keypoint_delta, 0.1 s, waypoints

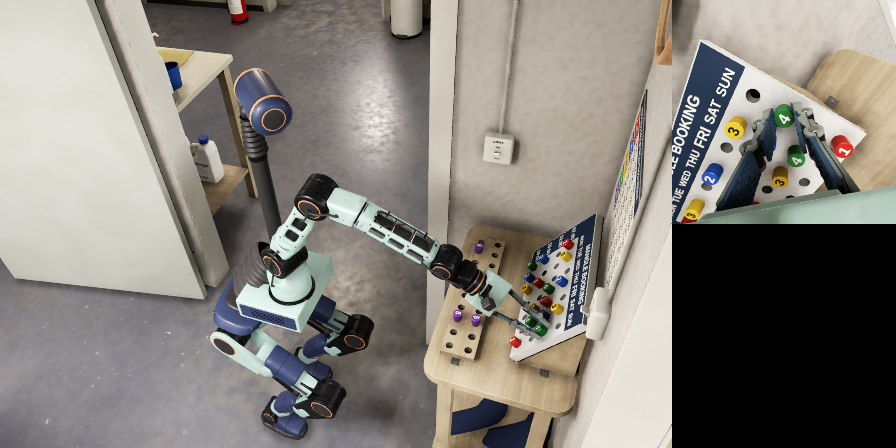R 377 1198 862, 76 57 -32, -64 58 -50, 24. Base. Camera 2115, -7 68 73, 100 10 0

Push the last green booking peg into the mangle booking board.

R500501500513488510485512489 B499500500
